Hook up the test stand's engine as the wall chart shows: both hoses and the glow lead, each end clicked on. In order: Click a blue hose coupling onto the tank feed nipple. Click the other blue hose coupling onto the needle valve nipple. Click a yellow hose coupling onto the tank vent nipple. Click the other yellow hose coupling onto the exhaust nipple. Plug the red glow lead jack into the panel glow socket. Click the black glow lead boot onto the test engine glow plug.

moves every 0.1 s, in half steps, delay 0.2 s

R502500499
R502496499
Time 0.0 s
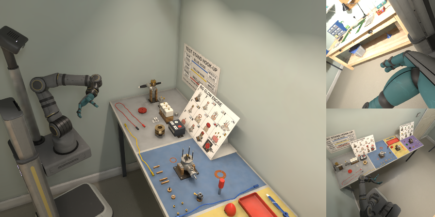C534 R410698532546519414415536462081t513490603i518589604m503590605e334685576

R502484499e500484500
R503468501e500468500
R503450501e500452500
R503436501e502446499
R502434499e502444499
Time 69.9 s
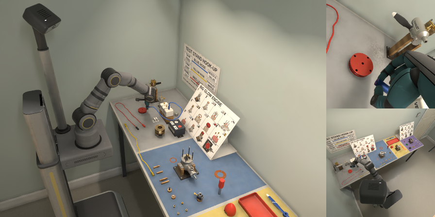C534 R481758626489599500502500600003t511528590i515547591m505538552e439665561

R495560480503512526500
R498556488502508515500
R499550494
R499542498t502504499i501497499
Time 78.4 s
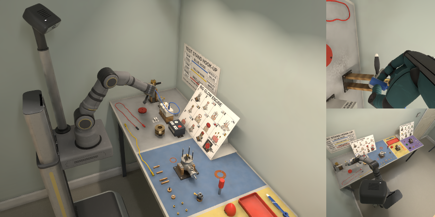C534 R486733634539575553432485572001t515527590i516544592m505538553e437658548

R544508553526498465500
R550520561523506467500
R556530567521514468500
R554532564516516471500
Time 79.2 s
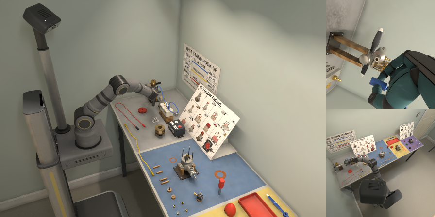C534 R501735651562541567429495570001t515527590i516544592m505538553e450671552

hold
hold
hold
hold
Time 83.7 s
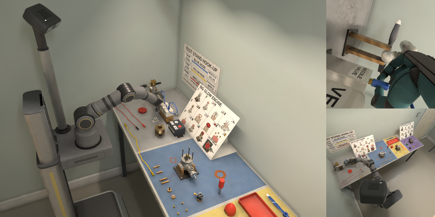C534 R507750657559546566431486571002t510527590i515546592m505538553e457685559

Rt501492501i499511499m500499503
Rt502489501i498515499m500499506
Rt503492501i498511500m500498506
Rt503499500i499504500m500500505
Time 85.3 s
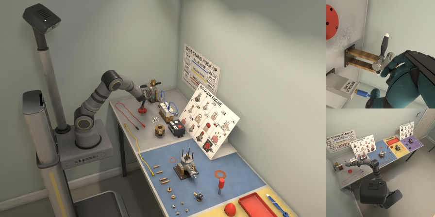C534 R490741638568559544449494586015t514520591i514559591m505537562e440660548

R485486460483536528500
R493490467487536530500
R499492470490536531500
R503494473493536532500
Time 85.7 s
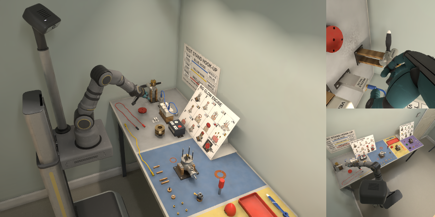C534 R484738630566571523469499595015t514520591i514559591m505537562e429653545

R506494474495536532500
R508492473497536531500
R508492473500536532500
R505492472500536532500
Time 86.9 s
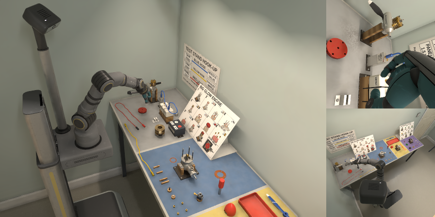C534 R484736615521598494529500596015t514520591i514559591m505537562e434655532

R505496476510526522500
R505496481509520516500
R502498487506514510500
hold
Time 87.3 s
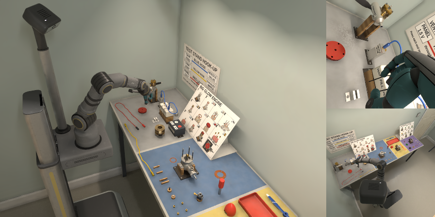C534 R485736611505600497546500589015t514520591i514559591m505537562e433655529

hold
hold
B499501500
B493506500
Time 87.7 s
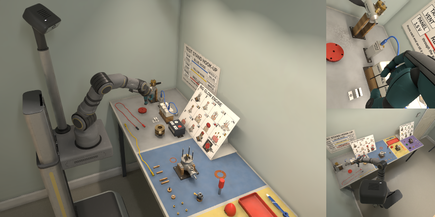C534 R485735609500600500551500586015t514520591i514559591m505537562e433655528

B483515501
B471525502
B462533502
B458536502
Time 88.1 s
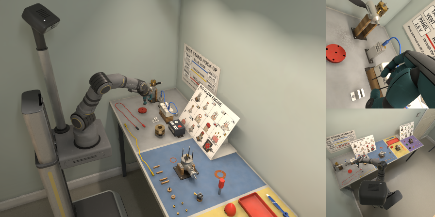C534 R482736610500600500551500586015t514520591i514559591m505537562e429655529

B459535502
B465530502
B475522501
B487512501
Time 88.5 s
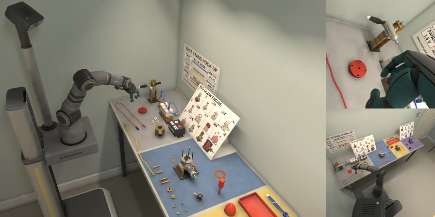C534 R459735618500600500551500586015t514520591i514559591m505537562e408655536

R508502498501500502500
hold
hold
hold
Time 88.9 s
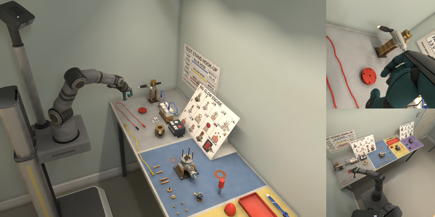C534 R450735621500600500550500586015t514520591i514559591m505537562e399655539

hold
hold
R501506490503506505500
R501514481507512512500
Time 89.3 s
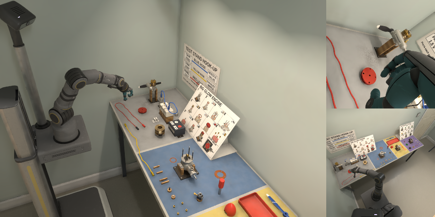C534 R451735621500600500550500586015t514520591i514559591m505537562e400655539

R498524469513520518500
R499530462516524521500
R498534455518530524500
R498536451521532525500
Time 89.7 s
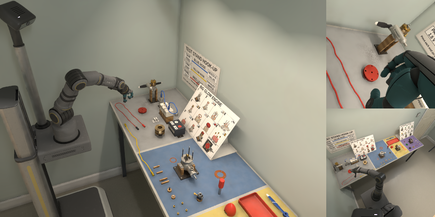C534 R450738618493600505557500582015t514520591i514559591m505537562e400655537

R498538448522532527500
R498540448524532526500
R498540448525532525500
R497540449526532522500
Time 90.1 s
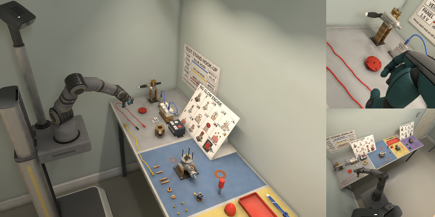C534 R449744610482597518570500571015t514520591i514559591m505537562e401657530

R496540447528532521500
R496542447527532519500
R496546447529532518500
R494552453528530517500
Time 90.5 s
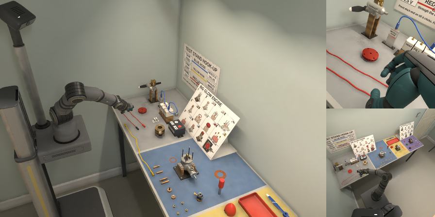C534 R448751603475590537582500557015t514520591i514559591m505537562e403663519

R496566464523524512500
R498576476516516507500
R498576488509510504500
R499564494
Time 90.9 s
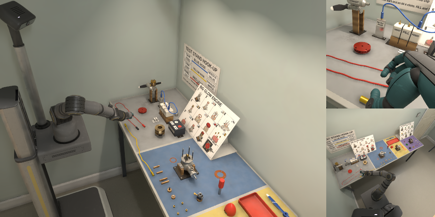C534 R448759596475581554590500543015t514520591i514559591m505537562e404673507

R499540498
R500520500
hold
hold
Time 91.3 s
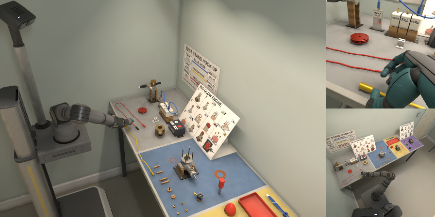C534 R447769595475579557591500541015t514520591i514559591m505537562e409682503

hold
R497512515
R496522530500498500500t500502499i500498500m500500499
R494532533t501501500i500499501m499500500
R496532525t500502500i500498500
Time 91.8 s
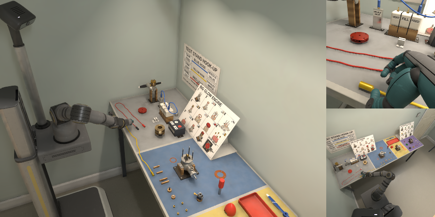C534 R447770595475579556591500540015t514520591i514559591m505537562e410683504

R497528515t501500500i500500501
R498524508i500500499
R500516504t500499500i500501500
Ri500500499
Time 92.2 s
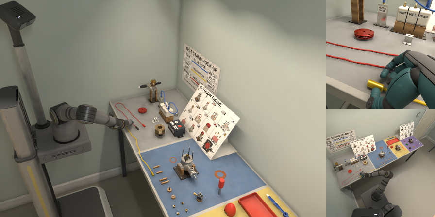C534 R446775600475579556591500541013t514522591i514558592m505537562e416686507

Ri500500501
Rt500502500i500498500m501500500
Rt500504501i501496501
Ri500495500
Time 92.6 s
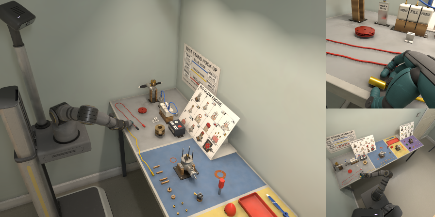C534 R446777600475579556591500541013t515521590i514558591m505537562e417687508

Rt499504500
Ri500495500
Rt499502500
Rt499502500i500496500
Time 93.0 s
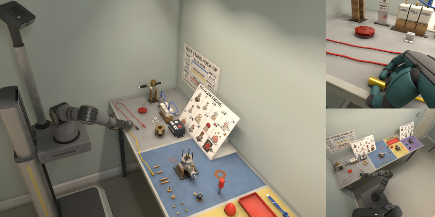C534 R446777600475579556591500541008t516525591i515553591m506536562e417687508

Rt499497500i501496500
R500502500i501496500
Ri500498500
Rt499502500
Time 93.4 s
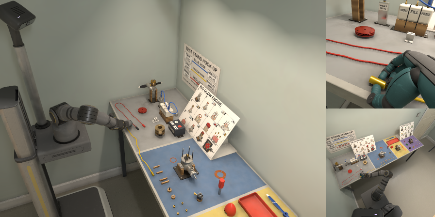C534 R446777600475579556591500541004t516526590i515549591m506536562e417687508

Rt499505499i500498498m500500498
Rt500507498i501496497m500500497
Rt500507498i501495498
Rm500500497
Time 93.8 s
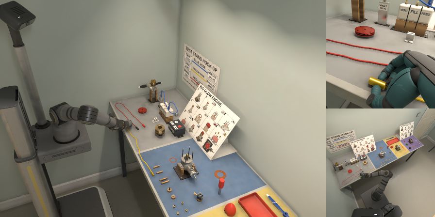C534 R446777600475579556591500541004t515526590i515548591m506537562e417687508

Rm500500497
Rt500506498i501495498
Rm500500497
hold
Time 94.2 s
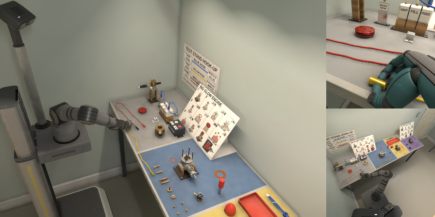C534 R446777600475579556591500541002t516527590i516547591m506537558e417687508

Re503492510
Rm500500498e506480522
Re507468537
Re509460548
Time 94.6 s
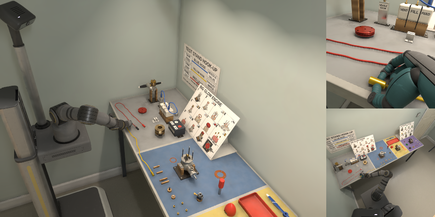C534 R446777600475579556591500541002t516527590i516547591m506537555e417687508

Rm500501499e508454560
Re505450570
Re503448583
R498502501e500448594
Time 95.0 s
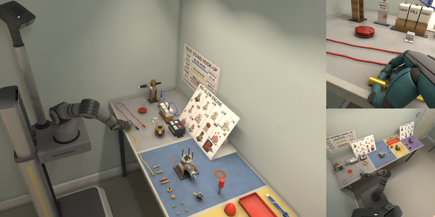C534 R446777600475579556591500541002t516527590i516547591m506537554e418681515

Re499452604
Re495458609
R499500503e494470588
Re495484556
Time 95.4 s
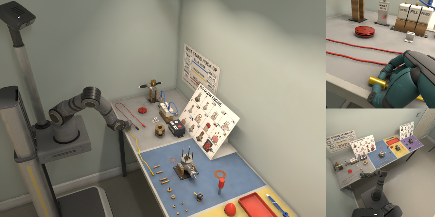C534 R446777600475579556591499541002t516528590i516547591m506538553e418673529

hold
hold
hold
hold
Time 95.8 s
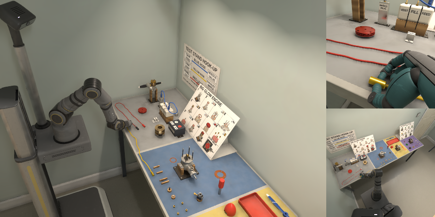C534 R446777600475579556591499541002t515528590i516547591m506538553e417669540

R500478500t500508497i501492496
R500454500t502516492i503485490m500500501
R500432500494496497500t503521488i504481486
R499424503487492489500t502517491i503485489m500500499
